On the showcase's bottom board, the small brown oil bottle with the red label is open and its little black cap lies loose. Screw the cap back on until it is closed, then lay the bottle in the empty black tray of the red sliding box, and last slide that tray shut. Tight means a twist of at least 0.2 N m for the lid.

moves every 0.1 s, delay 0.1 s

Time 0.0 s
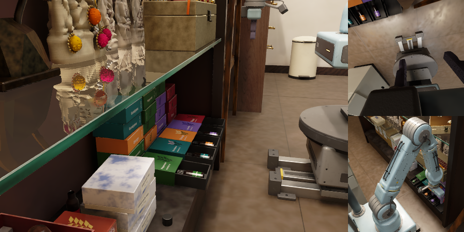C518 R566523526500600500525500597072e589394519

hold
B501500504
B504500514
B508500527
B511500540
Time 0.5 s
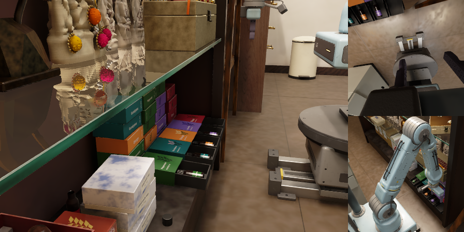C518 R564523524500600500522500598072e588394518

B514499552
B517498562
B519498568
B521497573
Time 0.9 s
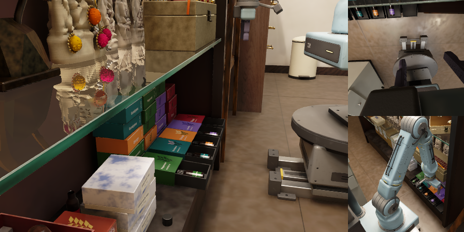C518 R556523509500600500506500600072e581394509

B521495574
B520494573
B518493570
B516493562
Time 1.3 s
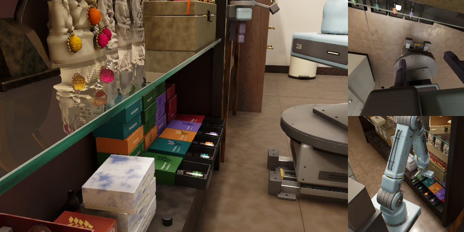C518 R548523489500600500483500599072e572394493

B514494553
B511494543
B507495532
B504498519
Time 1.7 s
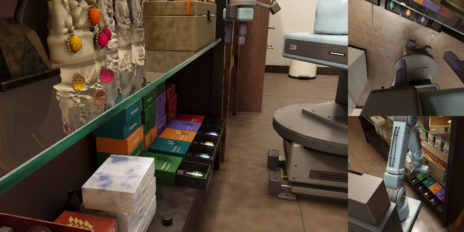C518 R545523475500600500468500595072e568394483

hold
hold
hold
hold
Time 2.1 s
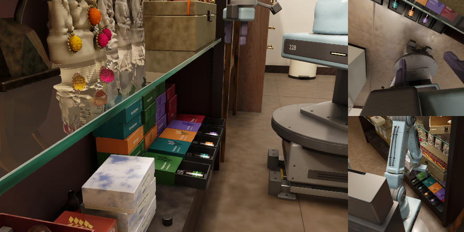C518 R545523473500600500466500594072e568394480

R500505479499504503500
R499510458498507506500
R495512451498508507500
R490512452498509508500
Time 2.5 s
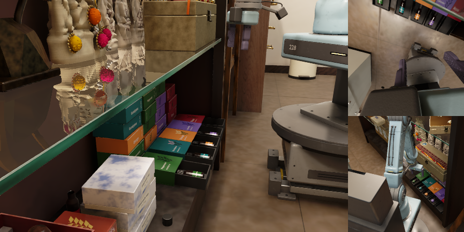C518 R545526462494600498473500596072e569396473

R484512454499509508500
R479512455499510509500
R475512457499510509500
R475511459499509508500
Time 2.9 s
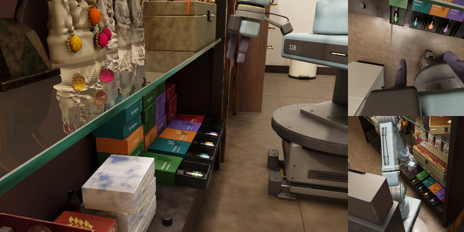C518 R537531441481598498487499599072e573403453

R475510458499509509500
R476510458499510509500
R478510458500510509500
R480509460501510509500
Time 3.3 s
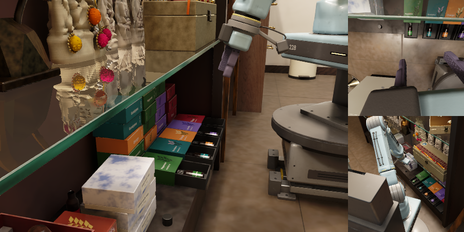C518 R527536423469595501502500600072e580414435

R481509460501510509500
R483509463501509509500
R491505478501505506500
R497501492
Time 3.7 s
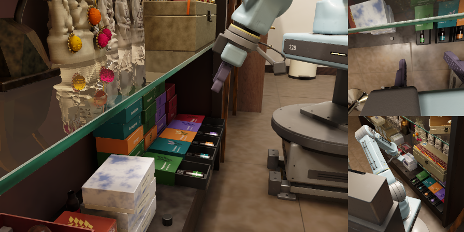C518 R519540406457590507516500599072e593431416

R499499500
hold
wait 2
R500501500
R500505500e499505500
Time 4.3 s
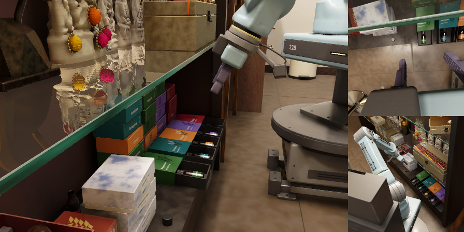C518 R519540406457590507516500599072e595433414

R500511500e500511501
R500517500e500517501
R500521500e500521500
R500525500e499523499
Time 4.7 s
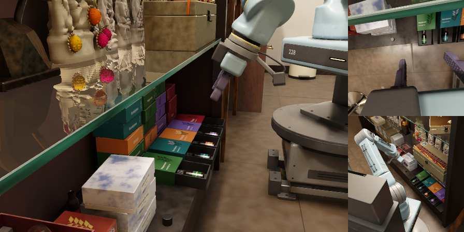C518 R519544406457590508516499599072e594438414

R500526500e498524499
R500524500e499523499
R500520500e500520500
R500519500e501519500
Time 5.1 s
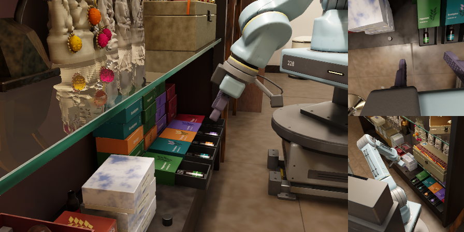C518 R519555406457590507516500599072e594448414

R500520500e500519500
R500518500e500518500
R500518500e501518500
R500519500e501519500
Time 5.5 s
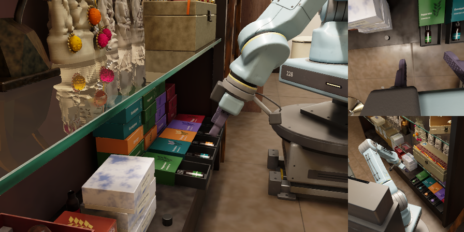C518 R519564406457590507516499599072e594457414

R500521500e500520500
R500518500e500518501
R500519500e500519501
R500521500e501521500
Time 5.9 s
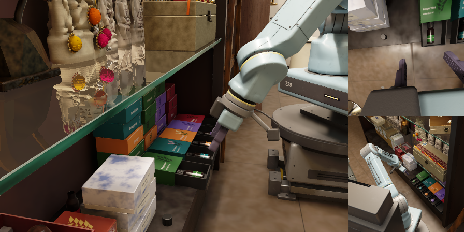C518 R519572406457590507516500599072e594465414

R500522500e501522500
R500521500e500521500
R500519500e500519500
R500516500e501517501
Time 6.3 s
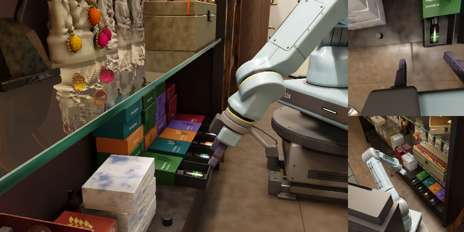C518 R519582406457590507516500599072e594475414

R500511500e502513501
Re502506501
hold
hold
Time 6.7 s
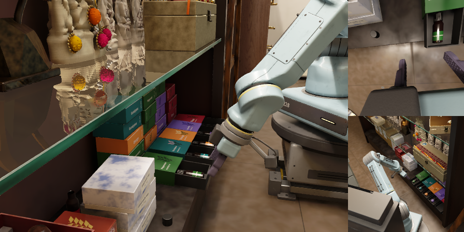C518 R519586406457590507516500599072e595480414

hold
R500501500
hold
Re503503497
Re508506494
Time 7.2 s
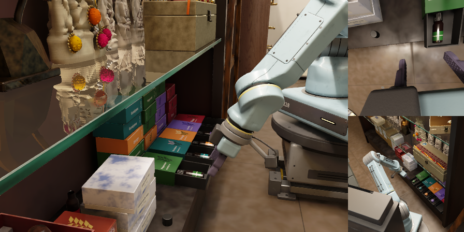C518 R519586406457590507516500599072e595480414

Re510508493
Re511510492
Re512510492
Re513513491
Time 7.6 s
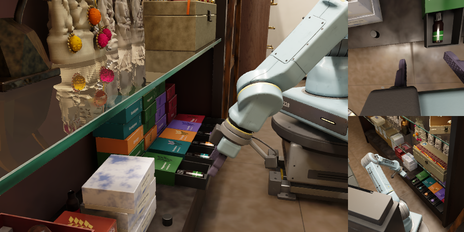C518 R519586406457590507516500599072e599483412

R500500501500501500500e515516490
Re515517490
Re515519490
Re517524489
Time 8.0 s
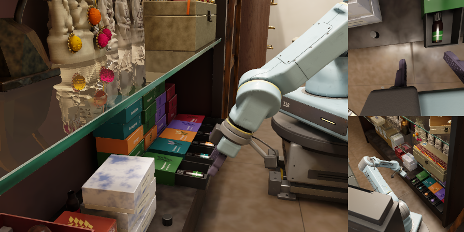C518 R519586406457590508517500599072e605490408

R500501500e518528489
Re518530490
R499500500e517532491
Re516535492
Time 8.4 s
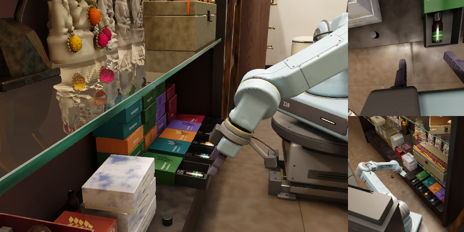C518 R519586406457590508517500599072e613501403

Re514535494
Re512535496
hold
hold
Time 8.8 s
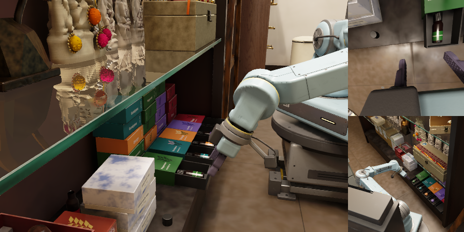C518 R519586406457590508517499599072e619516400

hold
hold
R482495504500495504490e489501501
R465491508500491507480e479503502
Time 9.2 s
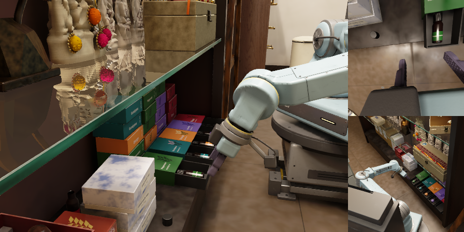C518 R519586406457590508517499599072e619517400

R458489510501490508500
R459489508500489508483
R459490508500488509500
R458490506499487510485e473505506
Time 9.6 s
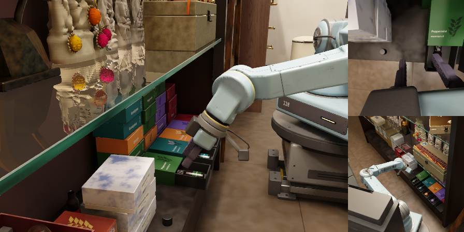C518 R503582409447585501502500600046e608517402

R457491503499484512500
R459494499498482514494
R462497495496482515500
R467499491496483513500
